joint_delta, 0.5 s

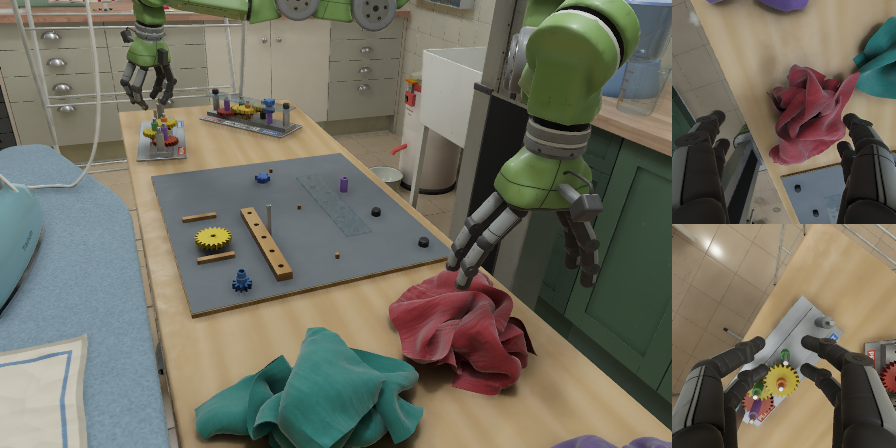R joints 14 46 38 14 27 -108 167, 694 -384 91, 12 -17 -98, -83 -55 0, 39, tips 18 -28 146, 18 27 146, -18 27 146, -18 -27 146. L joints 49 -6 97 20 124 143 -124, 377 536 123, 0 0 -100, 95 -32 0, 126, tips 18 74 147, 18 -74 147, -18 -74 147, -18 74 147. Torso joints 706. Base. Camera 787 893 454, -37 -79 -49, -91 40 4

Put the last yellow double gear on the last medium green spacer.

R417369639571532435430529t500486500i500515500m500515500r500485500 L500502501500495506496500 T498 B500500500
